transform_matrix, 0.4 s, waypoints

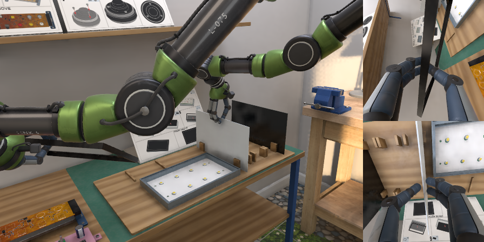R 619 66 190, 0 0 -100, -24 97 0, 10, tips 0 -14 145, 12 13 147, -12 13 147. L 412 681 300, 77 -58 -25, -20 15 -97, 0, tips 0 8 144, 12 -6 146, -12 -6 146. Base. Camera -316 576 556, 89 -32 -33, -36 -93 -6
right matrix: -0.972 -0.235 0.001 0.619 -0.235 0.972 -0.003 0.066 0.000 -0.003 -1.000 0.190; gripper: 0.010; thumb: 0.000 -0.014 0.145; index: 0.012 0.013 0.147; middle: -0.012 0.013 0.147
left matrix: -0.605 -0.200 0.771 0.412 -0.797 0.153 -0.585 0.681 -0.001 -0.968 -0.252 0.300; gripper: 0.000; thumb: 0.000 0.008 0.144; index: 0.012 -0.006 0.146; middle: -0.012 -0.006 0.146
base: 0.000 0.000 0.000

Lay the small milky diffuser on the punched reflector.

right matrix: -0.972 -0.235 0.002 0.620 -0.235 0.972 -0.001 0.066 -0.002 -0.002 -1.000 0.187; gripper: 0.000; thumb: 0.000 -0.006 0.145; index: 0.012 0.005 0.147; middle: -0.012 0.005 0.147
left matrix: -0.605 -0.199 0.771 0.412 -0.797 0.152 -0.585 0.681 -0.001 -0.968 -0.250 0.300; thumb: 0.000 -0.016 0.131; index: 0.012 0.019 0.130; middle: -0.012 0.021 0.129
